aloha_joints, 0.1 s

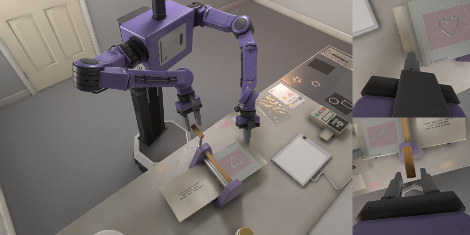R joints 142 57 39 137 56 81 69, 435 -233 1066, 41 -13 -91, -31 -95 0, 45. L joints 100 2 50 67 -66 -34 28, 629 -58 933, 38 -35 -86, -68 -74 0, 0. Torso joints 825. Camera 756 -725 1832, -41 48 -78, 77 64 0
[1.738, 0.041, 0.874, 1.176, -1.144, -0.587, 0.496, 0.00, 2.481, 0.999, 0.680, 2.385, 0.973, 1.409, 1.205, 0.48, 0.825]

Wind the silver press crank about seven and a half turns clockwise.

[1.681, 0.019, 0.876, 1.112, -1.129, -0.597, 0.459, 0.00, 2.456, 0.989, 0.679, 2.359, 0.972, 1.390, 1.204, 0.47, 0.824]
